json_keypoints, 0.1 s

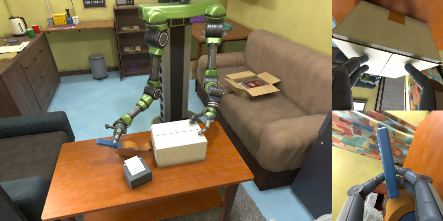R 476 -653 147, 88 -47 -5, -24 -37 -90, 16, tips 0 -11 144, 12 21 146, -12 23 146. L 566 -181 169, -8 -64 -76, 100 -4 -7, 80, tips 0 47 146, 12 -49 146, -12 -50 146. Base. Camera 1362 -711 956, -75 32 -58, 40 92 -2
{"right": {"points": [370.2, -597.1, 152.5, 480.6, -646.4, 162.9, 471.9, -659.6, 130.9], "thumb": [0.0, -11.0, 144.1], "index": [11.5, 20.9, 146.0], "middle": [-11.5, 22.6, 145.8]}, "left": {"points": [575.9, -104.2, 260.6, 615.6, -183.6, 165.8, 516.4, -179.3, 173.0], "thumb": [0.0, 47.1, 145.6], "index": [11.5, -49.4, 146.3], "middle": [-11.5, -49.6, 146.3]}, "base": [0.0, 0.0, 0.000]}

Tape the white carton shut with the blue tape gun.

{"right": {"points": [374.8, -602.2, 149.4, 484.6, -651.7, 151.5, 480.3, -657.8, 132.4], "thumb": [0.0, 9.7, 134.1], "index": [11.5, -2.2, 136.7], "middle": [-11.5, -2.3, 134.8]}, "left": {"points": [575.8, -103.6, 256.7, 617.2, -182.4, 161.0, 514.2, -178.0, 168.7], "thumb": [0.0, 50.1, 145.6], "index": [11.5, -50.1, 146.6], "middle": [-11.5, -49.2, 146.7]}}
